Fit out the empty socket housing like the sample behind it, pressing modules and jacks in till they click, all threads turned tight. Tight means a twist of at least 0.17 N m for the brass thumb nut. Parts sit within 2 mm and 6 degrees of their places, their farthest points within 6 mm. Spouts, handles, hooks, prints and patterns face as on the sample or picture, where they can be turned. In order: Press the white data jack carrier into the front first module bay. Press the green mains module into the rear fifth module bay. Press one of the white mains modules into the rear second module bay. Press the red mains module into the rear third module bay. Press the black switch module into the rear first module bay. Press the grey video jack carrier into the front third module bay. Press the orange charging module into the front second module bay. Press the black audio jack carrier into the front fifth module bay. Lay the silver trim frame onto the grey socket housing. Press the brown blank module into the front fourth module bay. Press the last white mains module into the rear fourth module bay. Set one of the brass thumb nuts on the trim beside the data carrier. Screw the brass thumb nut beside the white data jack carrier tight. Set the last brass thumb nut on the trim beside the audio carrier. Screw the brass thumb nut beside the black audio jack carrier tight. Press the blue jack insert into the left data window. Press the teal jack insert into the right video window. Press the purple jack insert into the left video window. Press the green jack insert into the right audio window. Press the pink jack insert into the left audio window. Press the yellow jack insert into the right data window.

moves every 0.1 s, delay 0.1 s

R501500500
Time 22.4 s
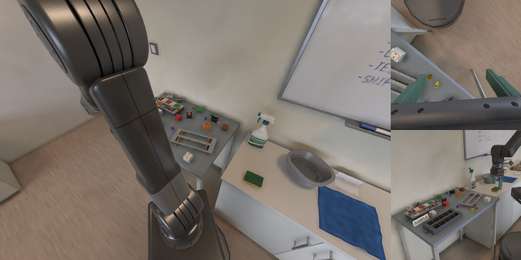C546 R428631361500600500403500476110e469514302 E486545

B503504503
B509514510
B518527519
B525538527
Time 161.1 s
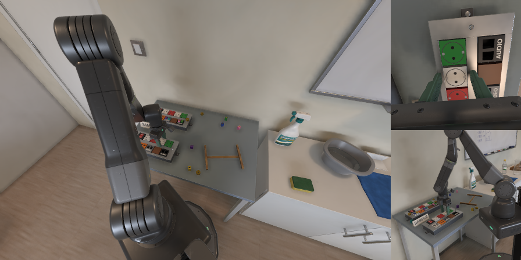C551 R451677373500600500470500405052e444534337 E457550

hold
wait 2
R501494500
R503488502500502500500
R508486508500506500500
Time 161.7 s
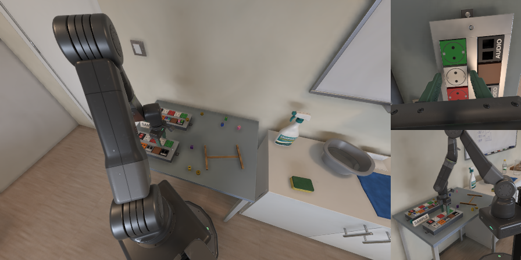C551 R452675374500600500468500405052e445532336 E457550

R515488515500510500500
R523493524500512500500
R528497531500513500486
R532499535500514499500
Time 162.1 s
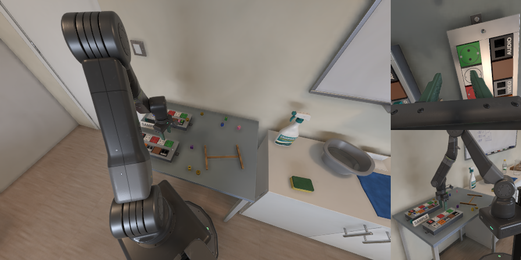C551 R459672382499600499455499411052e449532337 E457550

R533499536501514499500
R533500536501513500500
R533500536501513500500
R533499536500513500500
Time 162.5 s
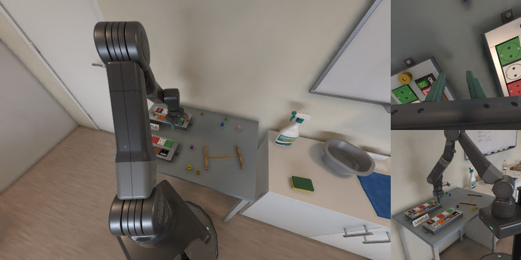C551 R475672400499600500436499423038e460539346 E457550

R532499536500513499500
R532499536501514499500
R532499536501514500500
R533499536500513500500
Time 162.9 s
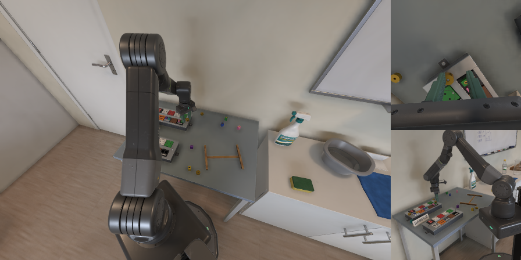C551 R487672414500600500423500436038e466546352 E457550

R533500536500513500500
R533503536501513500500
R532506535501513499500
R529511531501513499500
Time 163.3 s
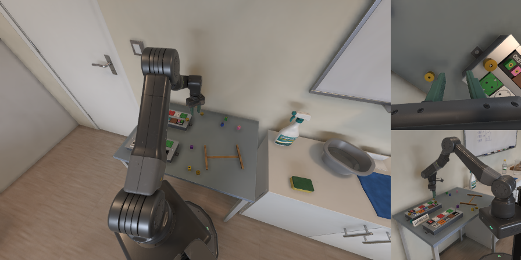C551 R502673430499600500412499453038e474557360 E457550

R525515527501513500500
R518516519501511500500
R510515511500508500500
R504510504
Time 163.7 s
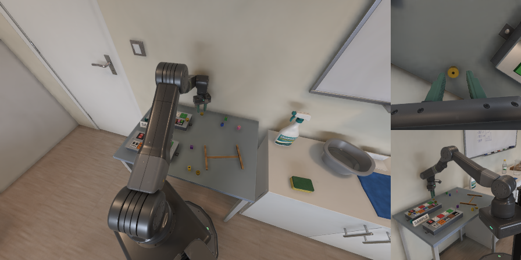C551 R511680441500600500405500469038e479572367 E457550

R502506501
R500502499
hold
hold
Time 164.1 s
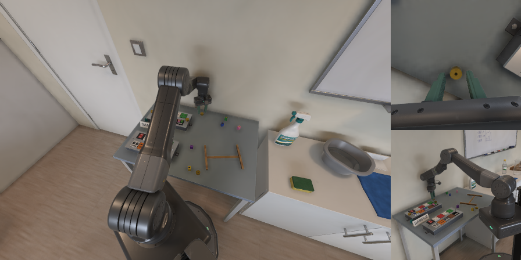C551 R512682442500600500404500471038e480576369 E457550

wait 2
R500503499
R501507499
R501509498
R500507498
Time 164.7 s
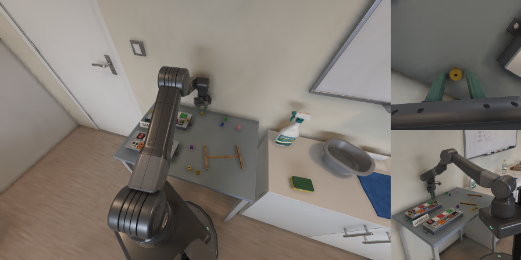C551 R512684442500600500404500471038e481577369 E457550

R499504499
hold
R500499499
hold
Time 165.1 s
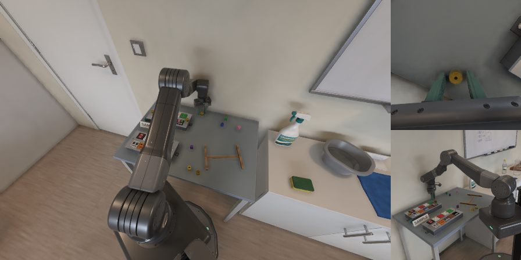C551 R512686442500600500404500471038e481578370 E457550

hold
hold
R500498499501500500474
hold
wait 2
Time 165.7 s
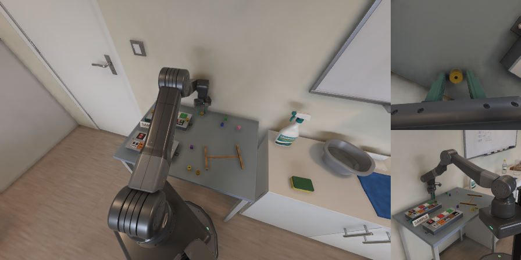C551 R512686442500600500404500471038e481577370 E457550

hold
hold
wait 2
R496494496500497500500
R490486493500492500500
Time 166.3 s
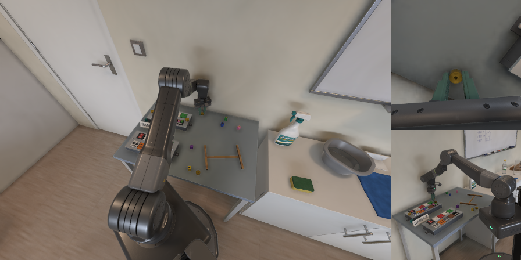C551 R512686442500600500404500471022e481578370 E457550

R481474488500487500500
R472466483500484500500
R465467478500482500500
R461474476500482500500
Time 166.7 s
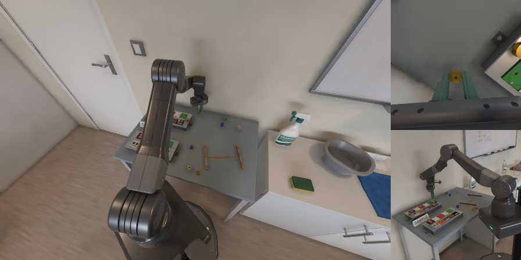C551 R502675436500600501413500451022e474562363 E457550

R460485475499482500500
R460494475499482500500
R460499475500482500500
R459499475500482500500
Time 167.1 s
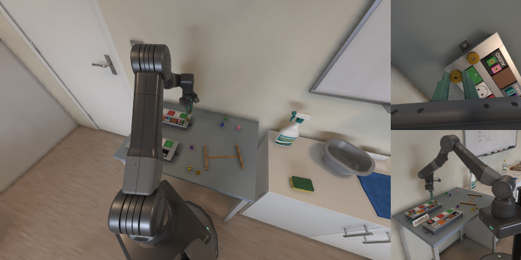C551 R487670427500600500427500432022e466553358 E457550

R459498475500482500500
R460499475500483500500
R460499475500483501500
R460499475500482501500
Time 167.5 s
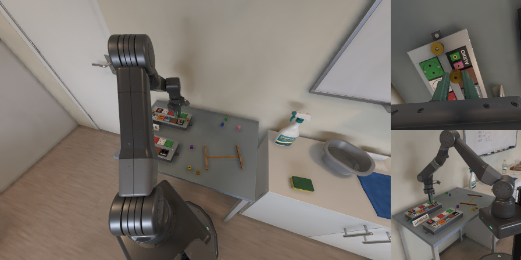C551 R469670417501600500448501415022e456546352 E457550

R460499475500482500500
R460499475500482500500
R459499475500482500500
R460499475500482500500
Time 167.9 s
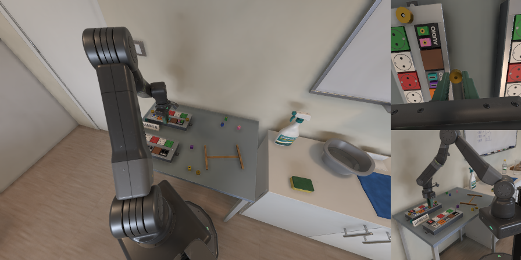C551 R452670406500600500473500404022e447541346 E457550

R460499475499482500500
R460498475499482501500
R459499475500482501500
R460499475500483500500
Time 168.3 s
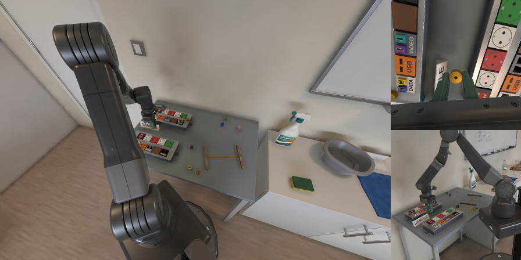C551 R434670396500600500500500400022e437537340 E457550

R460499475500483500500
R460499475500482500500
R464501477500482501500
R469503481500483501500
